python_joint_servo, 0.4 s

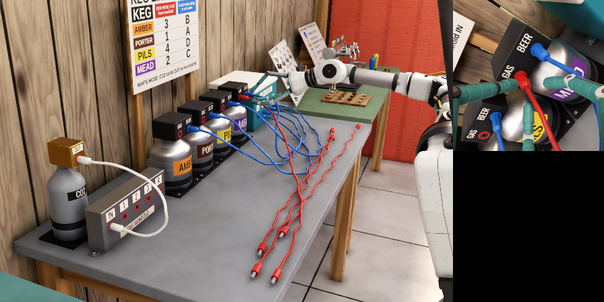R joints 123 84 -105 86 -76 27 -14, 789 -503 194, 91 13 -39, -39 -6 -92, 35, tips 0 -22 199, 24 15 200, -19 11 199. Torso joints 160. Base. Camera 35 956 643, 48 -80 -37, -86 -52 0
arm.servo_j([2.152, 1.467, -1.826, 1.506, -1.324, 0.472, -0.250])
arm.gripper.move(0.035)
arm.move_thumb(0.000, -0.022, 0.199)
arm.move_index(0.024, 0.015, 0.200)
arm.move_middle(-0.019, 0.011, 0.199)
torso.move(0.160)
base.move(0.000, 0.000, 0.000)

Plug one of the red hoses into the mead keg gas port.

arm.servo_j([2.236, 1.632, -1.719, 1.673, -1.720, 0.726, 0.155])
arm.gripper.move(0.033)
arm.move_index(0.021, 0.013, 0.200)
torso.move(0.158)
